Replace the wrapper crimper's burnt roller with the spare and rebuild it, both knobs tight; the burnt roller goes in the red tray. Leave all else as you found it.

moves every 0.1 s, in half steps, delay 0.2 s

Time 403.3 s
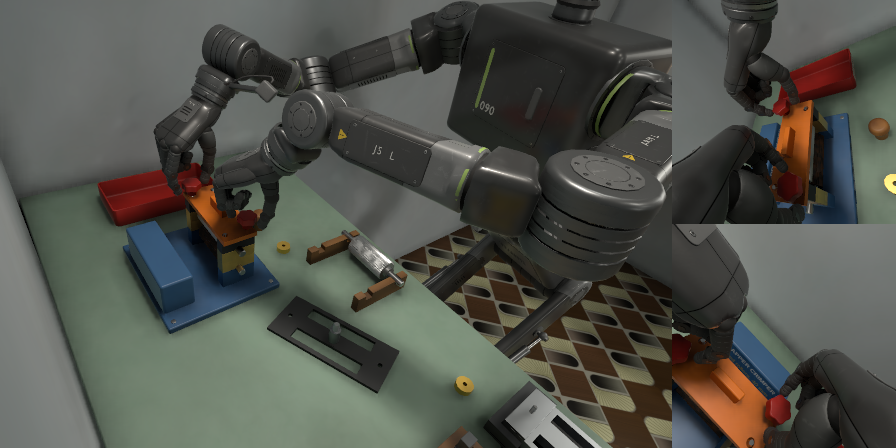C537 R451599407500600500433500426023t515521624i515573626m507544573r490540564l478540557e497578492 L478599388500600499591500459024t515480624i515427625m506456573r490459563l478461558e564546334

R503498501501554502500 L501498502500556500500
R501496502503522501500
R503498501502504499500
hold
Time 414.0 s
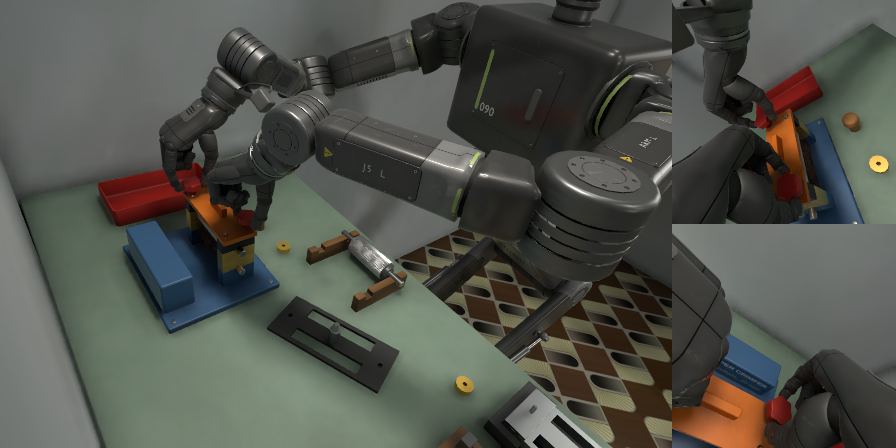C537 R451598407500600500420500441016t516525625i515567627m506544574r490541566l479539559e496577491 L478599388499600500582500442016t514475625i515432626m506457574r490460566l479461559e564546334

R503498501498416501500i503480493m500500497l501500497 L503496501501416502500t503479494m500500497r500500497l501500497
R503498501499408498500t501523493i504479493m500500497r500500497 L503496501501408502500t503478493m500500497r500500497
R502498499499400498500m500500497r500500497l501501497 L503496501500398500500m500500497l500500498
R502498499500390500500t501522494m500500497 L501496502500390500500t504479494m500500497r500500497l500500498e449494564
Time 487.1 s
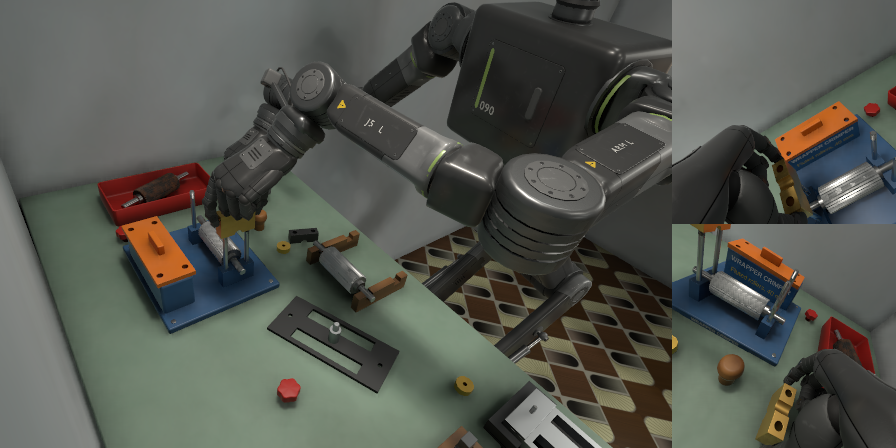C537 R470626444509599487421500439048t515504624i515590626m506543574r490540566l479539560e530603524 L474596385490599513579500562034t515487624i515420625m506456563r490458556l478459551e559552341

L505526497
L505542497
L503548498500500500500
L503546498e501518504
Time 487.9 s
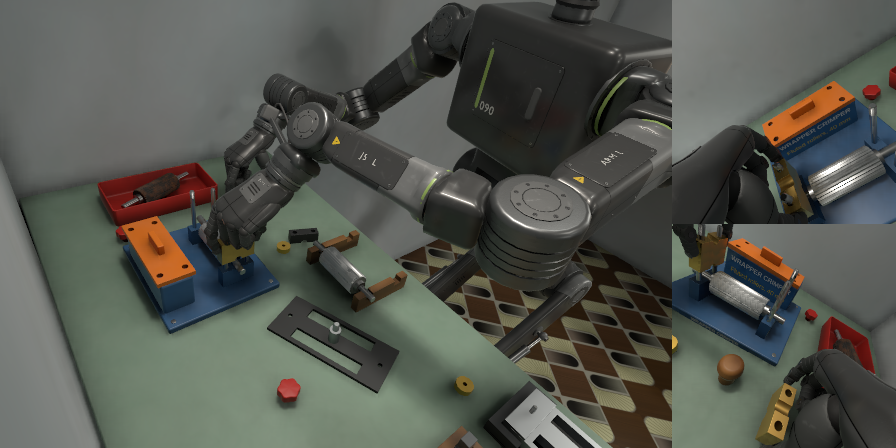C537 R470626444509599487421500439048t515504624i515590626m506543574r490540566l479539560e530603524 L474610385490599513579500562034t515487624i515420625m506456563r490458556l478459551e559559342

L503512501
L503506501
hold
hold
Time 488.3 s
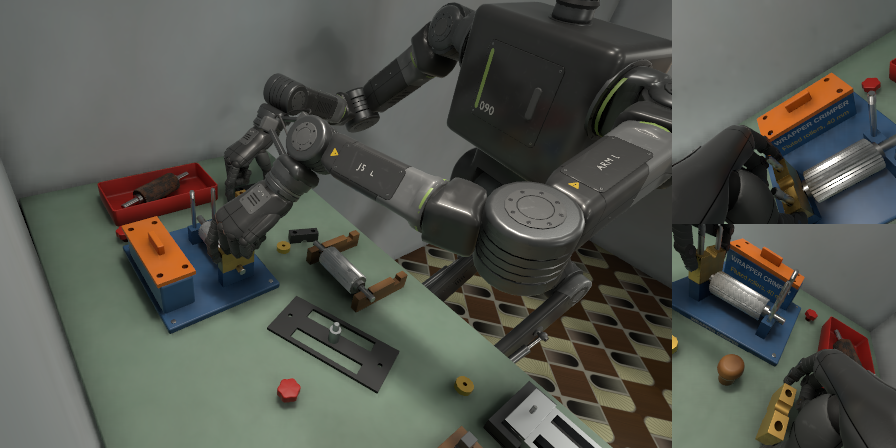C537 R470626444509599487421500439048t515504624i515590626m506543574r490540566l479539560e530603524 L474614385490599513579500562034t515487624i515420625m506456563r490458556l478459551e560561343

R503496501t500505500i500496500 Lt501490499i501510499
R503494501t500511500i500491500 L502496499t500501500i500501500
Rt500511500i500490500 L502494499i500499500
Rt500511500i500490500 L502492499t500501500i500498500
Rt500499500i500500499 L503486501t500501500i500498500
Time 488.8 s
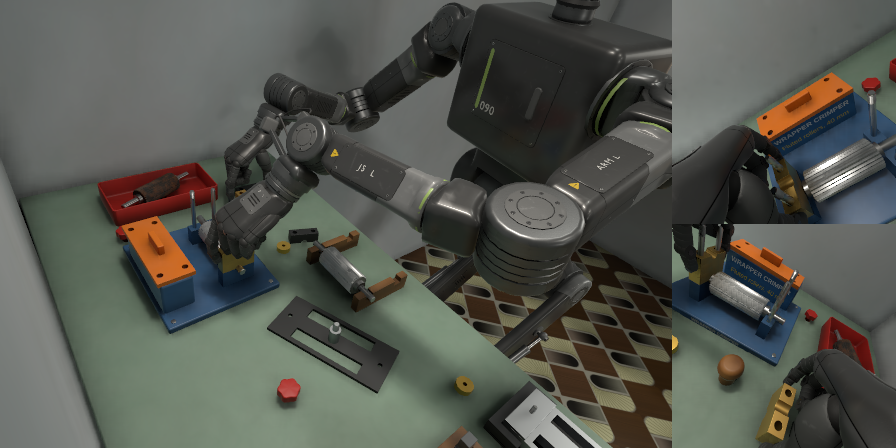C537 R470625444509599487421500439042t515508625i515586626m506543574r490540566l479539560e530603524 L474614385490599513579500562036t515488624i515419625m506456563r490458556l478459551e560561343

Rt500505499i500494499m500500499r500500499l500500499 L503480501t500502500i500497500
Rt501513498i501487498m500500497r500500497l500500497 L502466499t500508500i500493500m500501504r500500503l500500502
R502496499t501518498i501482498 L504452499t500506500m500500506r500501504l500501503
R502488499m500500497r500500497 L514428503499500498500m500500507r500502508l501503504e496460491
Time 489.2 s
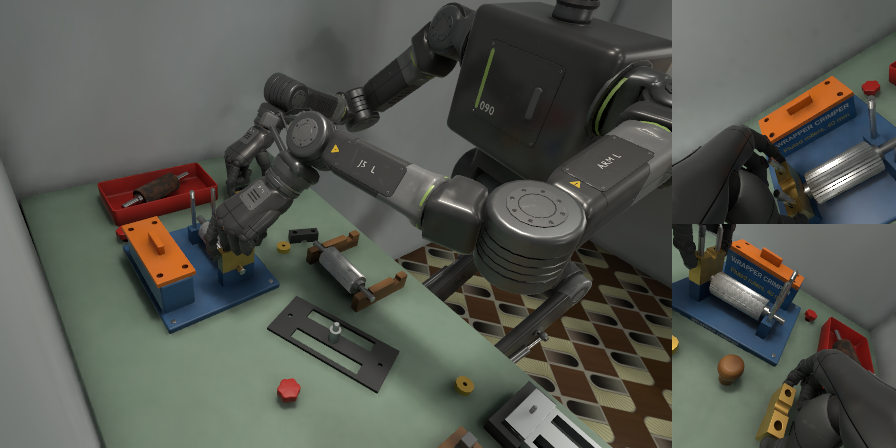C537 R470625444509599487421500439036t515512625i515582625m506543574r490540566l479539559e530603524 L474612385490599513579500562039t515490624i515417625m506456563r490458556l478459551e560560343

R502476499t501520497i502480497m500500497r500500497l501501498 L531416506496500498500m500500506l501501505e498450487
R502454499m500500497l501501498 L556416510494500495500m500501505
R501432494m500500497r500500497l501501498 L580430513493500493500r500500502l500500503
R497408485m500500497r500500497l500500498 L597454518490502492500m500500502r500500502l500500502
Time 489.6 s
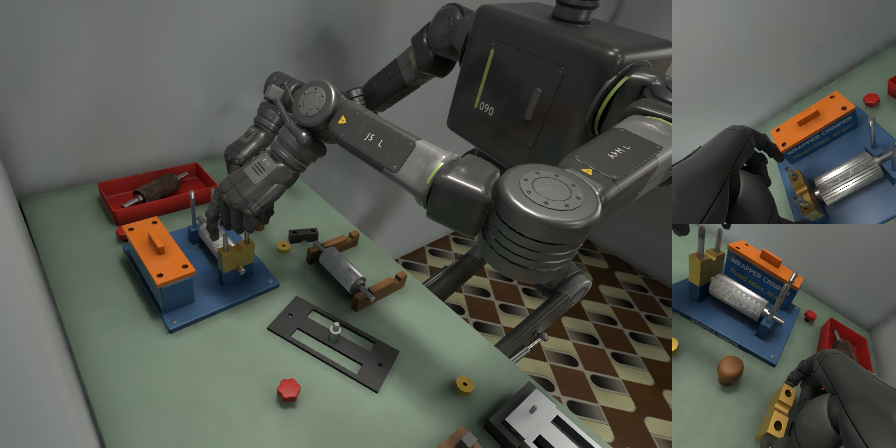C537 R470624444510599487421500439034t515513624i515580625m506543570r490540562l479540556e529602524 L477600386491599512579500562048t515496624i515411625m506456570r490460563l479461556e559553341

R492394474 L606478520489502491500e511482485
R483394458m501500497r500501498l500500498 L608502520489500491500e509494489
R476406441502498499500 L606524520489500491500e506490491
R468426422 L597552518490500490500e502496496
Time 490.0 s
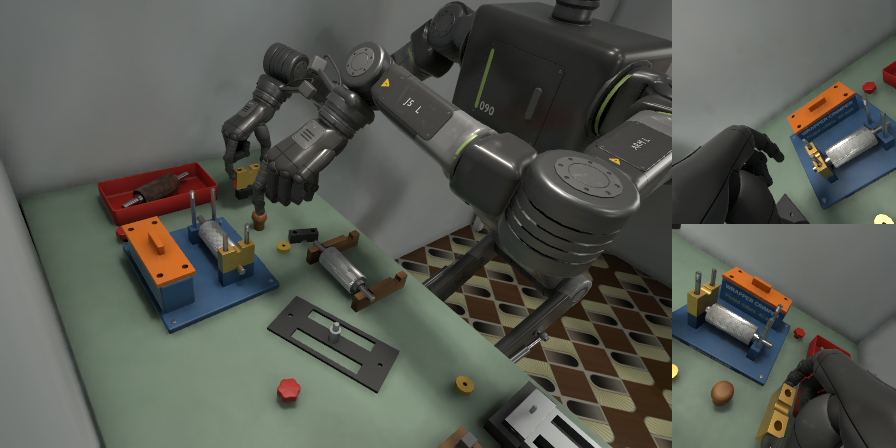C537 R469608441509599487420499439034t515513624i515581625m506543567r490540559l479540554e520598520 L495589389495600505579501561048t515496624i515411625m506457574r490460566l479461559e562548336

R462444410m500501498r499501499l500501499 L583570515492500491500e498496501
R460466406 L564584512493500493500e495506506
R462482410499498503500 L545588508e496522508
R469498424m500501499r500501499l500501499 L527578503498500497500e498536508
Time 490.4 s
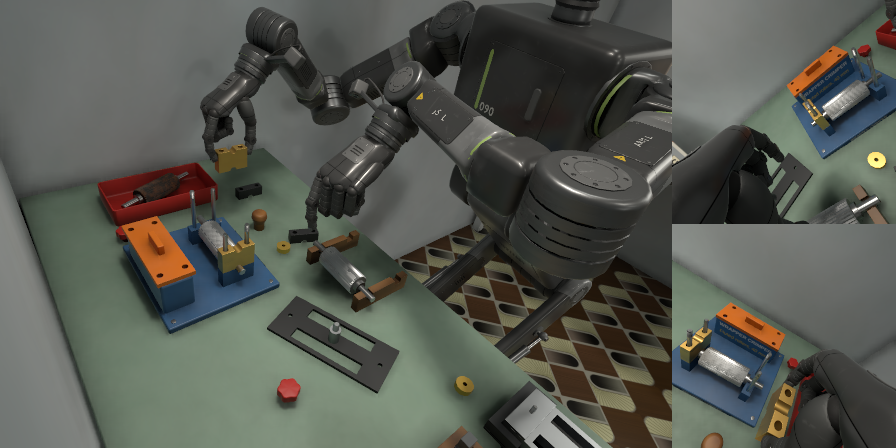C537 R463593426510599488421501439034t515513624i515581625m507544564r490541557l479541552e507591503 L514599392501600498579501561048t515496624i515411625m506457574r490460566l479461559e563547335

R477504445 L513556501
R488502472 L506528501
hold
hold
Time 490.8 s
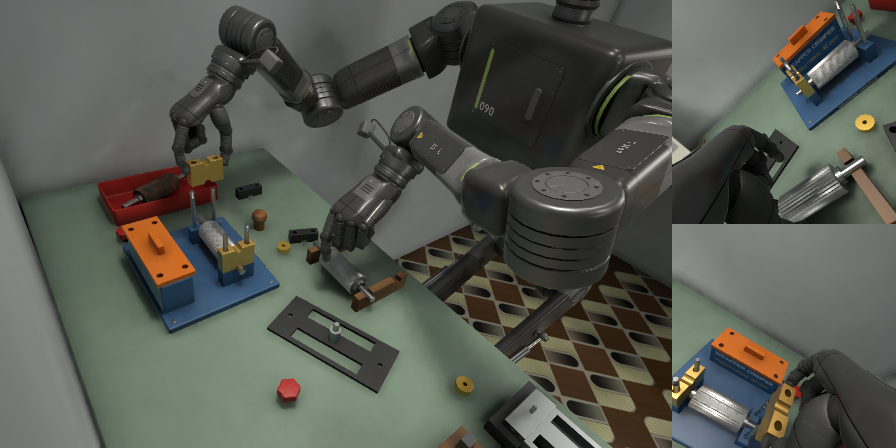C537 R456591411510599488422501438034t515513624i515581625m507545563r490542556l478542551e502587489 L520614393503600496579501561048t515496624i515411625m506457574r490460566l479461559e562552337

hold
hold
L502498499
L502500499t500496500i500503500
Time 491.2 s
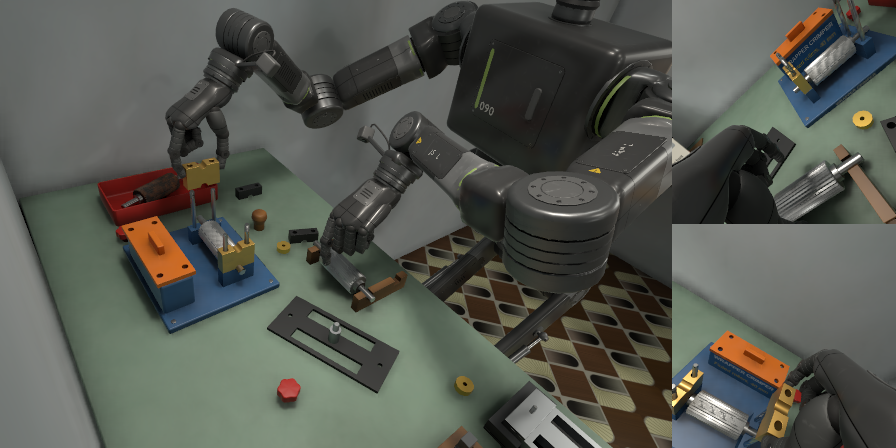C537 R455592410509599488422500438035t515513624i515581625m507545562r490542556l478542551e502587488 L520616394503600496579500561048t515496624i515411625m506457574r490460566l479461559e562553337

R503502501500502500500 L502506499t500494500i500505500
R503508501500504500500 L503516501i500505500
R503510501 L503526501t500495500i500505500
R503510501 L501532502t500499500i500502500
R503508501 L501532502t500494500i500506500m500500499r500500499
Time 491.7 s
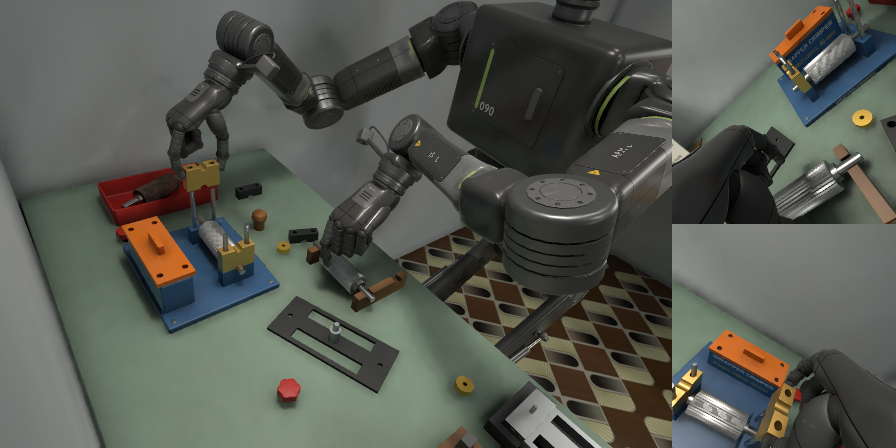C537 R455593410509599488421500439035t515513624i515581625m507545562r490542556l478542551e503588488 L520617393503600496579501561041t515491624i515415625m506457574r490460566l479461559e562554337

R502506499 L503530501t500499500i500502500m500500501r501500500
L503524501t500496500i500505500m500499500r500500499
R503498501 L502518499t500501500i500499500m500500501r500500501
Lt499500500
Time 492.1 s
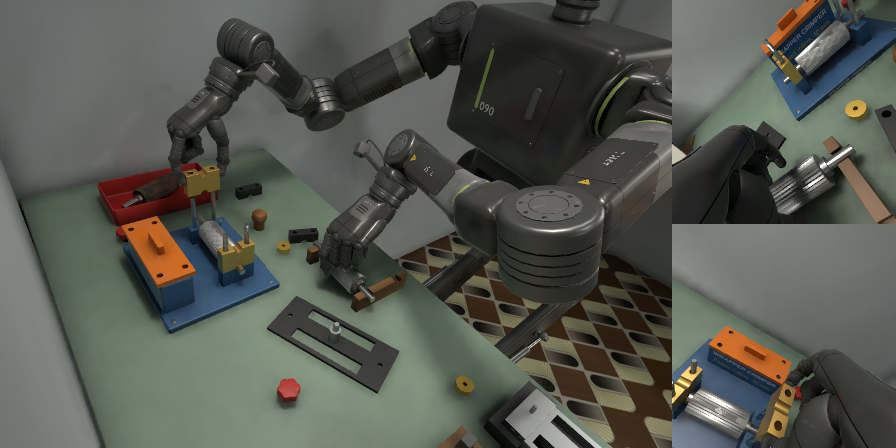C537 R455596410509599487421500439035t515513624i515581625m507545562r490542556l478542551e503589489 L520624394503600496579500561034t515487624i515420625m506457574r490460566l479461559e563559338

L503502501t500501500
hold
hold
hold
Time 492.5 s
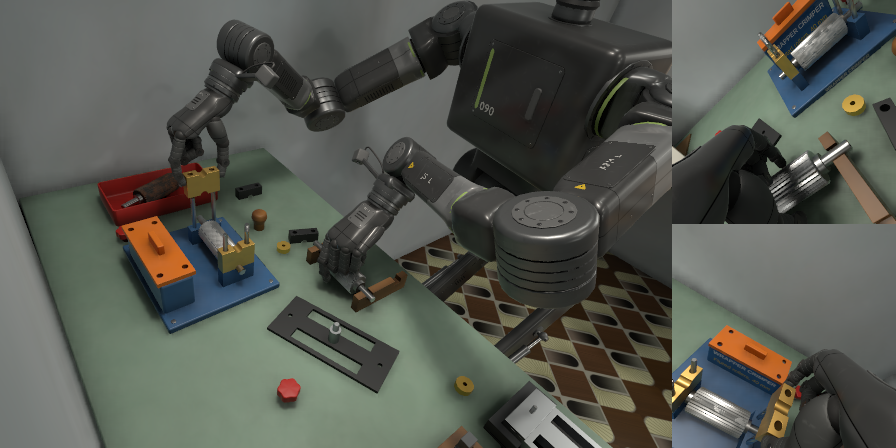C537 R455596410509599487421500439035t515513624i515581625m507545562r490542556l478542551e504589489 L520627394503600496579500561034t515487624i515419625m506456575r490460567l479461559e563560338

R502498499
R502504499
R501516502
R499528503
R499542503
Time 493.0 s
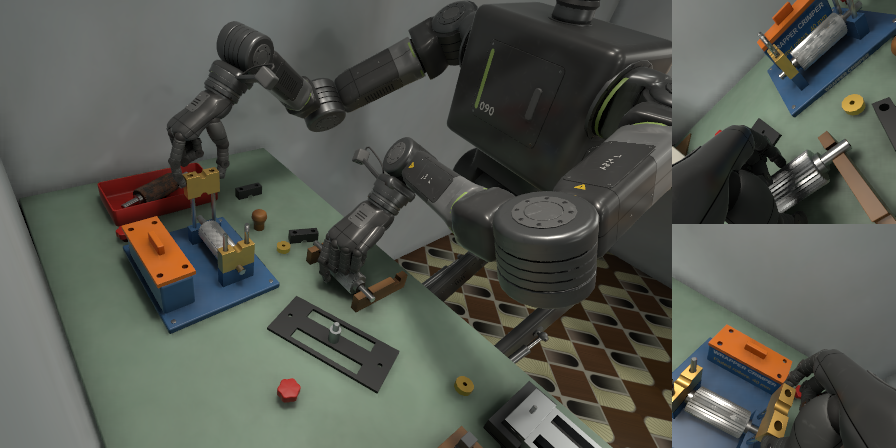C537 R455597410509599487421500439035t515513624i515580625m507545562r490542556l478542551e504589489 L520627394503600496579500561035t515487624i515419625m506456575r490460567l479461559e563560338

R501548502
R501546502
R501538502
R501530502
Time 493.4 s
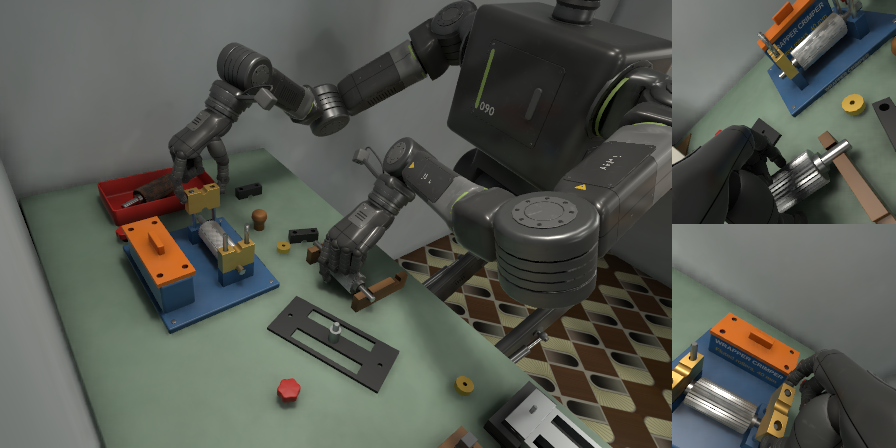C537 R455606410509599488421500439035t515513624i516580625m507545562r490542556l478542551e506593491 L520627394503600496579500561035t515487624i515419625m506456575r490460567l479461559e563560338

R503524501
R503518501
R502512499
R502504499
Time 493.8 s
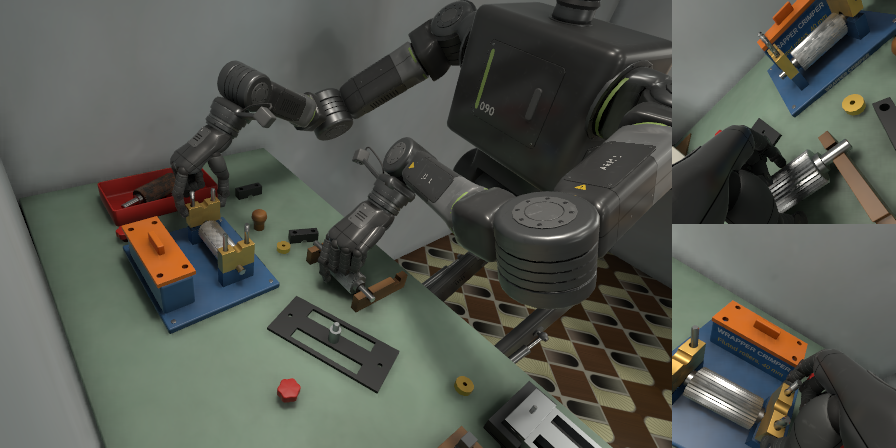C537 R455613410509599488421500439035t515513624i516580625m507545562r490542556l478542551e509595492 L520627394503600496579500561035t515487624i515419625m506456575r490460567l479461559e563560338

hold
Rt502520497r500501499
L502498499
hold
Rt501510499i500490499 Lt500494500i500506500
Rt499500500i500499500r500499500 Lt500488500i500511500
R503496501t500499500i500501500 Lt500488500i500512500
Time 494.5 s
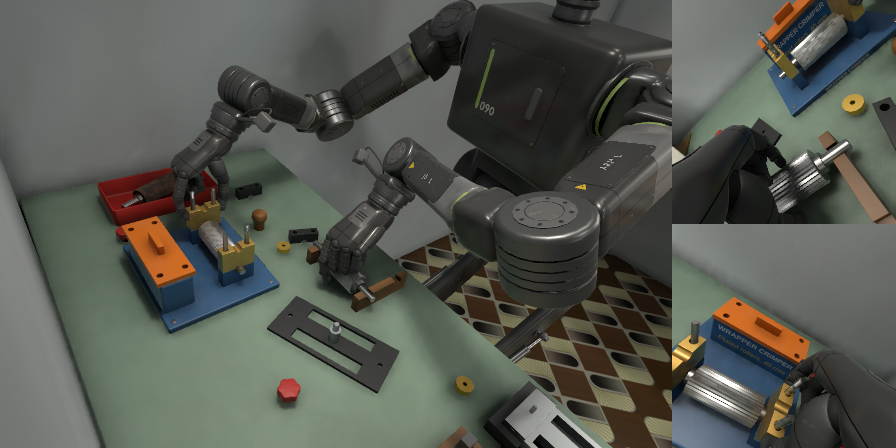C537 R455614410509599487421500439035t515513624i516580625m507545562r490543555l478542551e509596492 L520627394503600496579500561035t515487624i515419625m506456575r490460567l479461559e563560338

R503494501t500499500i500502500 Lt500489500i500512500
R503490501t500498500i500502500 Lt500501500i500502500r500500499
R502484499t500497500i500502500 Lt501490498i502511497m500500498r500500498l500500499
R502472499t500492500i500507500m500499504r500499504l500498503 Lt502479494i503521493m500500497r500500497l500500497
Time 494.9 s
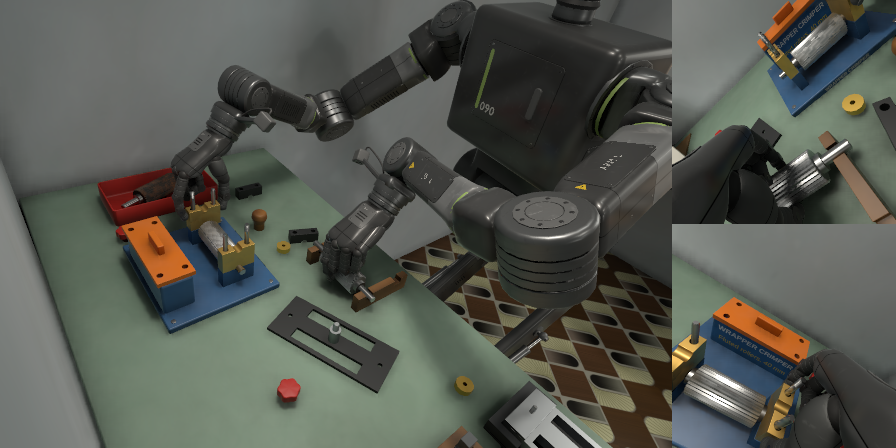C537 R455614410509599488421500439038t515511624i515583625m507545562r490542556l478542551e509596492 L520627394503600496579500561021t515479625i515429626m506457575r490460567l479461559e563560338

R502458499t500494500i500506500m500498507r500499503l500499503 Lt503471491i504527490m500500497r500500497l501500497
R505438507m500498508r500499507l500499503 L503488501m500500497r500500497e497488499
R509418520m499500506l501498504 L503472501t502471491i504528491m500500497r500500497l501499498e496480498
R515412543501500502500m499501505r500500503 L498450501m500500497r500500497l501499498e495470496
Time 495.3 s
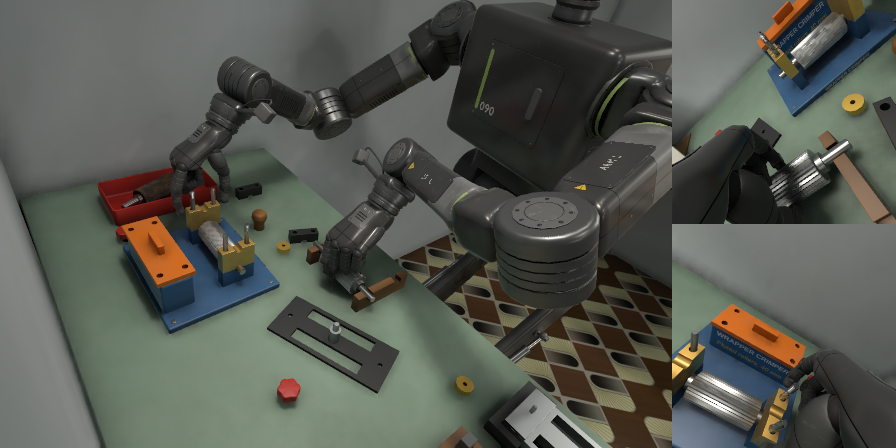C537 R455609410509599487421500439046t515505624i515589625m507544566r490541558l478541553e508594491 L520627393503600496579500561020t515478624i515431625m506456572r490460564l479461557e563560338

R523418569504500502500r500500502l501499503 L496430501m500500497r500500497l500500498e495462493
R531444591506500501500m500500502r500500502 L490412500i504528490m500500497r500500497l500500498e495454493
R535470604504502502500l500500502 L481400501e493446497
R536500609504502502500r500500502 L465398502t503472491m500500497r500499498l500499498e489442502
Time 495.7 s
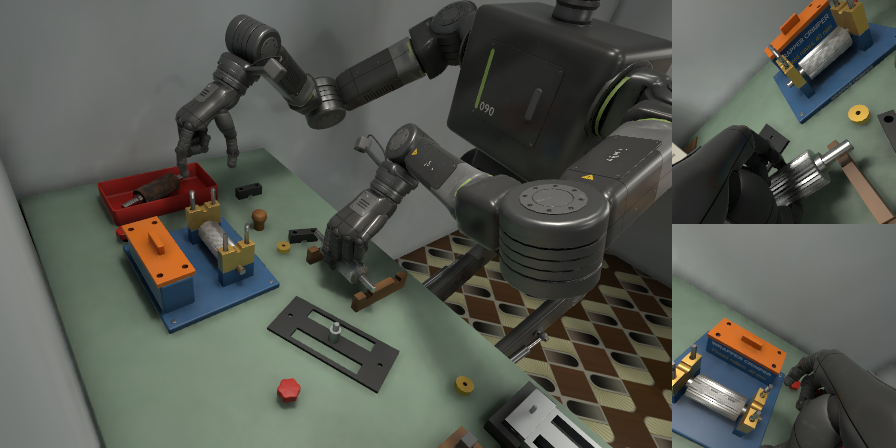C537 R457593418508599488420499439048t515504624i515590625m506544573r490540563l479539557e504589495 L520619394503600496579500561019t515477624i516430626m506456568r490460560l479460554e562555337

R537526606506500501500l500500502 L450406505e485446510
R531554595506500501500 L435416504t506472491i498529489m500499497r500499498e482454520
R527578581506500501500 L423428504e478460528
R522592560 L411444505t508472491r499499499l500499499e473468535
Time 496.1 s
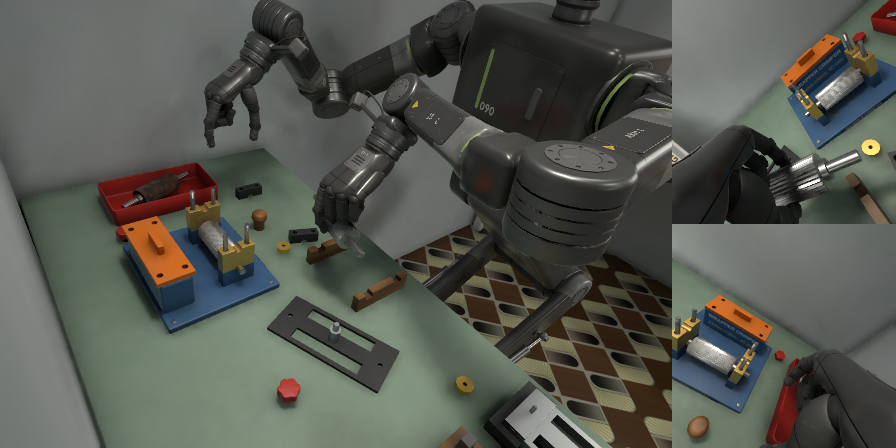C537 R464592439506599491420499440048t515504624i515590625m506544574r490540566l479539559e510591514 L513600394503600496579500561018t513477624i521430626m506456565r490459558l479459552e560544338

R516598540 L405462507503500501500t504471491i505528490e471480542
R510588522 L401476505e468490549
R505572511 L399490504t500471491r500498499e467498554
R505546504501500502500 L400508506e466508560
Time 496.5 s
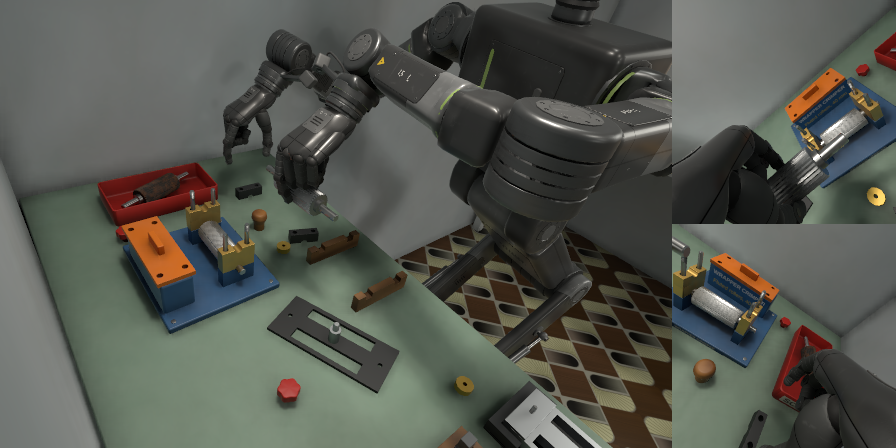C537 R468609453505600493420500440048t515504624i515590625m506544574r490540566l479539560e524596529 L495588396504600496579499561019t519478624i514431625m506455563r490459556l478458551e555538345

R504520502 L402524506e464516568
R504502499 L417542506e469528565
L437558504499498503500e476536557
L462564502e487544538
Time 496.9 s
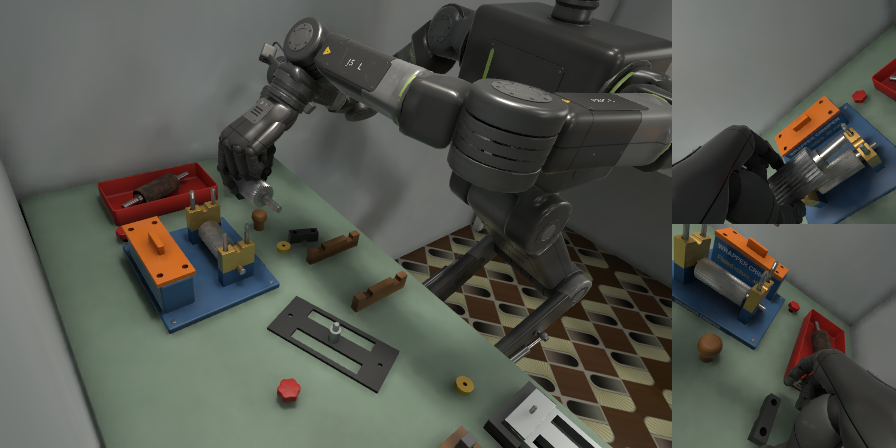C537 R468620455505600493420500440048t515504624i515590625m506544574r490540566l479539560e530598531 L474590397504600497579499561019t518477624i514431625m506455563r490457556l478458551e548539357

L486558500499500503500e495550521
L499540498t500472491e500542507
L503518498
hold
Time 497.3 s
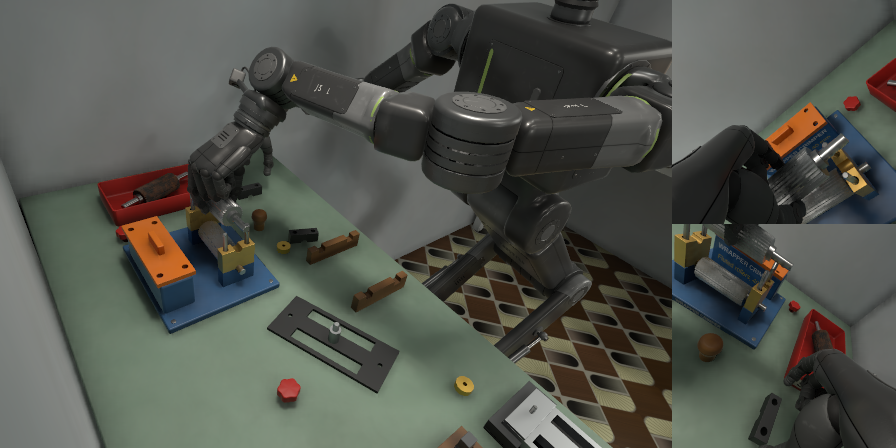C537 R468621455505600494420500440048t515504624i515590625m506544574r490540566l479539560e530599531 L464602398504600497579499562019t517477624i514431625m506455563r490457556l478458551e545547365

L503496501
hold
R502500499
R502504499 L503500498495502496500
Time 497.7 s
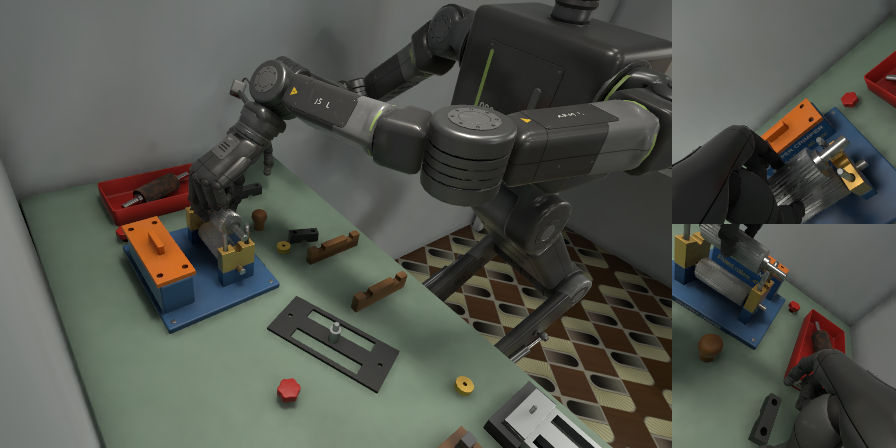C537 R469620455505600494420500440048t515504624i515590625m506544574r490540566l479539560e530598531 L464605398503600497579500562019t516477624i514431625m506455563r490457556l478458551e545550365

R502510499 L505504497490506492500t500472491
R501518502 L506506498489508491500
R500526500 L506506498489508491500
R502532499 L503512498490504492500
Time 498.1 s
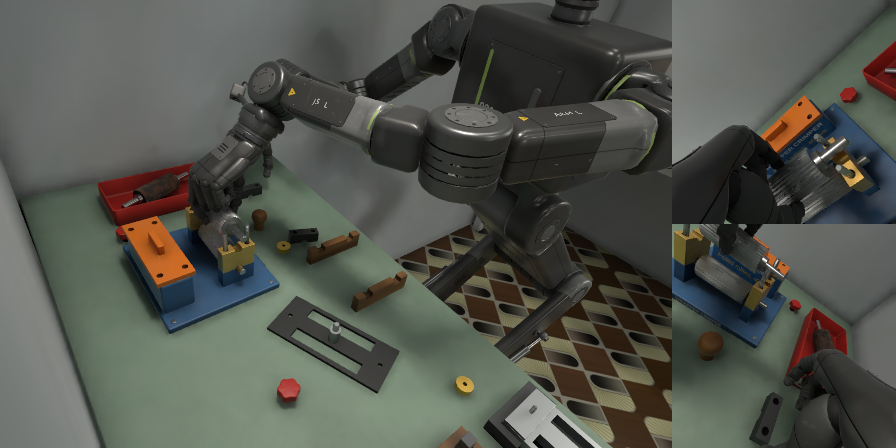C537 R468622455505600494420500440048t515504624i515590625m506544574r490540566l479539560e530599531 L465606397507599492580499560019t516477624i514430625m506455563r490457556l478458551e545550367

R503530498 L502518499491502494500
R504520499 L499514503e498522521
L501504504e499522516
L501500504e500512510
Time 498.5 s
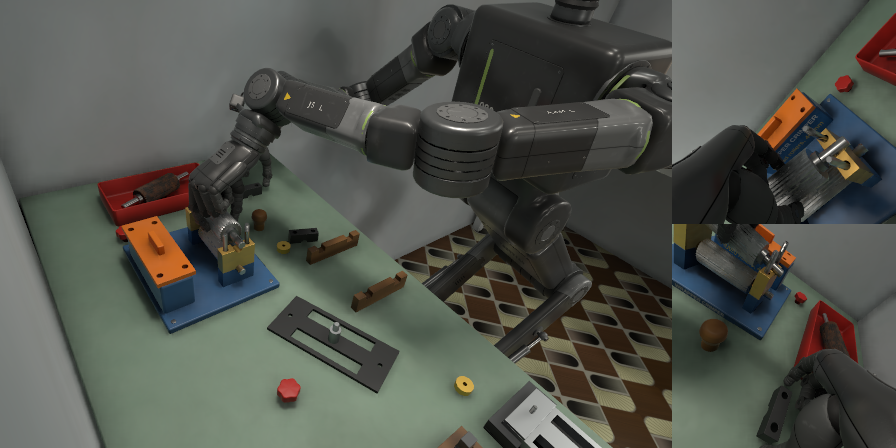C537 R468629455505600494420500440048t515504624i515590625m506544574r490540566l479539560e532600531 L465610397512598485582499557019t515477624i514430625m506455563r490457556l478458551e544551370

L501498504501500502500
L501500502506500505500
L504502499512500511500
L505506494516500513500
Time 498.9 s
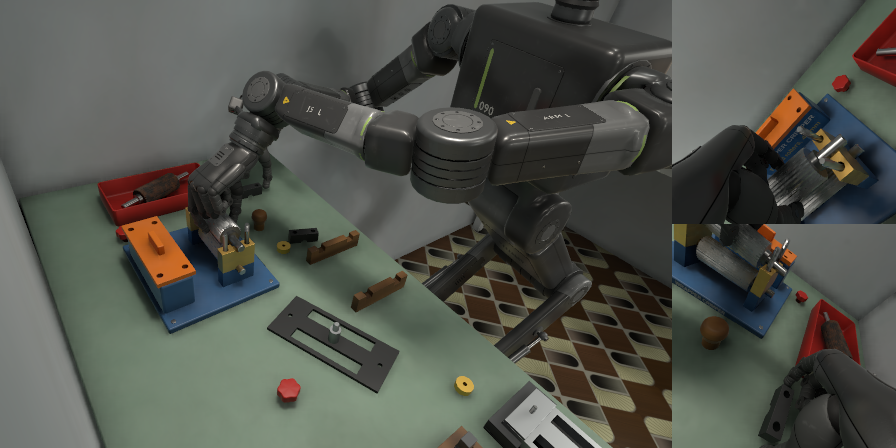C537 R468629455505600494420500440048t515504624i515590625m506544574r490540566l479539560e533601531 L464611398511598486582499557019t515477624i514430625m506455563r490457556l478458551e544554372

L507506493515500511500
L507502495t499472491i505529490
hold
hold
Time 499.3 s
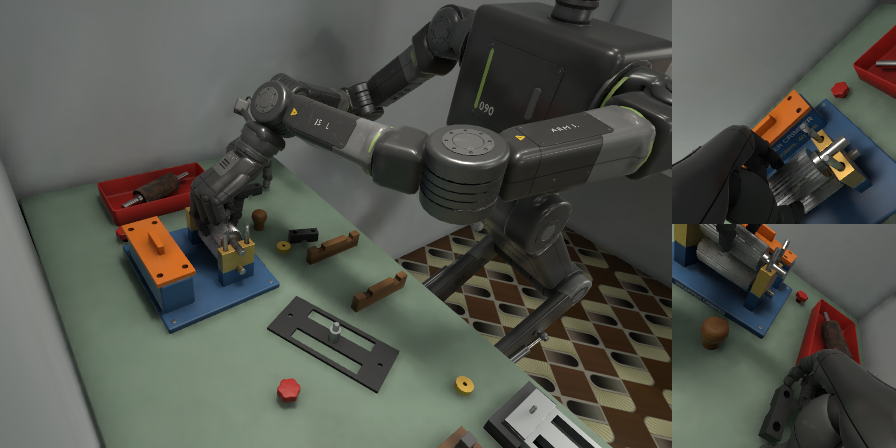C537 R468629455505600494420500440048t515504624i515590625m506544574r490540566l479539560e533601531 L465613397503600496582500558019t516477624i514431625m506455563r490457556l478458551e546557365

Rt501503500i500496500 Lt499479494i504522493
Rt501508500i500491500 Lt500493499i502508499
Rt500512500i500487500 L502496499t500501500i500499500
Rt500511500i500488500 L502494499t500501500
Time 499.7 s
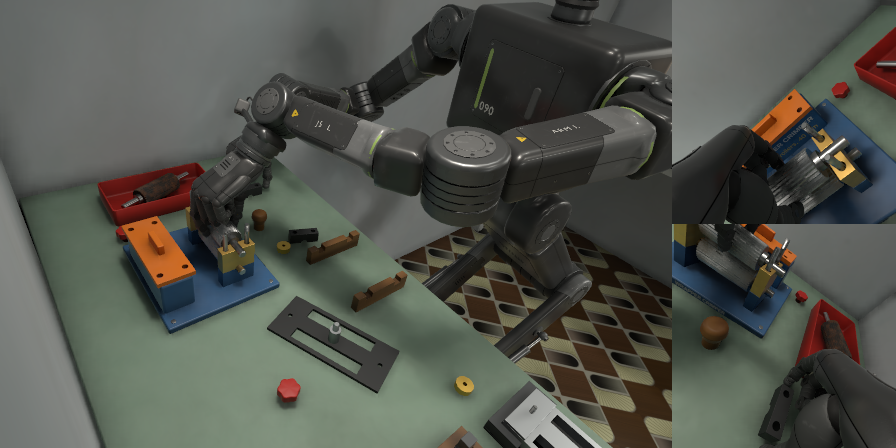C537 R468629455505600494420500440045t515505624i515587625m506544574r490540566l479539560e533601531 L465613397503600496582500558020t515478624i515430625m506455563r490457556l478458551e547557365

Rt500499500i500495500 L503488501t500501500i500499500
Rt500505500i500494500m500500499r500500499l500500499 L503478501t500502500i500498500
Rt501513499i501488499m500500497r500500497l501500497 L502464499t500505500i500495500m500500502r500501501l500501501
Rt501519498i501484498 L506452501t499510499i500489499m500501506r500501502
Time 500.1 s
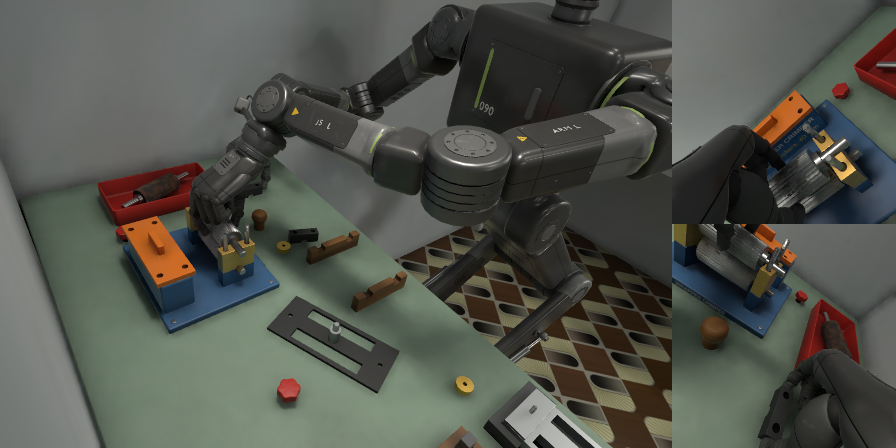C537 R468629455505600494420500440037t515510625i515580626m506544574r490540566l479539560e533601531 L465611397503600496582500557024t516480625i514427626m506455563r490457556l478458551e547556365

Rm500500497r500500497l501501497 L525440512504506502500t499513500i500486500m500500506r500502506l501502505e503468476
R502496499t501520498i502482497m500500497r500500497l501500497 L550436526505512504500t500512500i501488500m500500506r500501504l501501504
R503488498m500500497 L573450539507516503500t500507500m500500506r500503504l501501506
R503478498m500500497r500500497l500500498 L590470552507518503500r500502503
